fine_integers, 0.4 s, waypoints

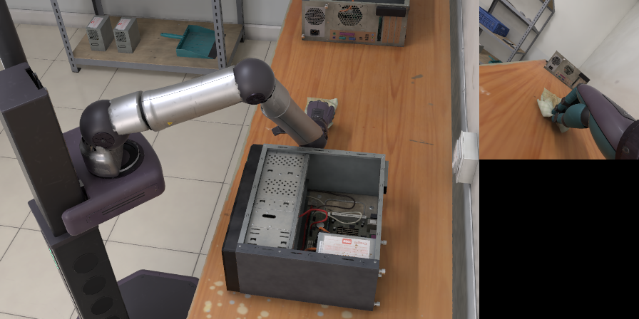R 681 24 27, 37 38 -85, 59 61 53, 0, tips 14 39 126, 22 51 126, 3 49 126, -13 47 122, -28 49 109. Camera -207 -1105 1252, 35 63 -69, 84 -53 -7
68062,2429,2682,10585,26280,7517,0,1439,3859,12636,2150,5072,12573,340,4871,12644,-1286,4718,12191,-2796,4920,10940

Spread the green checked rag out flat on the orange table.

67610,1778,2299,10669,26291,7519,39,1560,5515,12150,2027,4194,12314,403,4462,12440,-1287,4717,12193,-2789,4919,10941
